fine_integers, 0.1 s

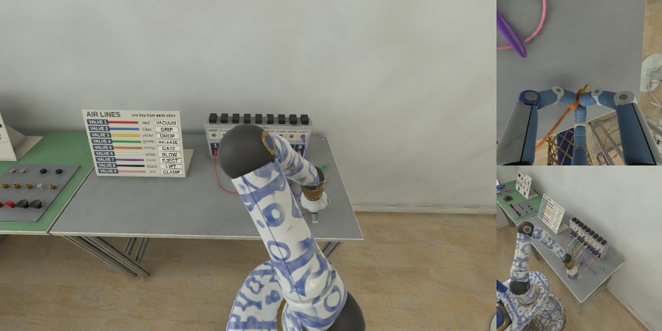R 416 -110 891, 10 -31 -95, -67 -73 17, 8, tips 0 -14 134, 8 4 132, -11 9 134. Base. Head 0 48. Camera 19 152 1595, 67 0 -74, 0 -100 0
41550,-11002,89088,26883,-10077,2913,846,0,-1373,13406,774,433,13216,-1106,873,13448,0,0,0,4,8364

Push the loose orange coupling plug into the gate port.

41516,-11364,88144,25595,-9607,4213,0,0,-1065,13214,743,487,13209,-799,472,13144,-3,1,0,-4,8364
